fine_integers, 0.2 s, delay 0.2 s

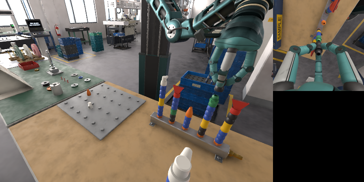R 414 388 276, 1 0 -100, -96 27 0, 16, tips 0 -16 152, 14 8 152, -14 8 152. Base. Camera 815 308 438, -76 -38 -52, -45 89 -1
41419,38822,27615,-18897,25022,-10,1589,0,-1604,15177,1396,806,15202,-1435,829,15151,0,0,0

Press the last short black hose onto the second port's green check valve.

41385,38663,26148,-18902,25026,-25,84,0,203,14259,-804,-594,13702,662,-470,13750,1,1,0
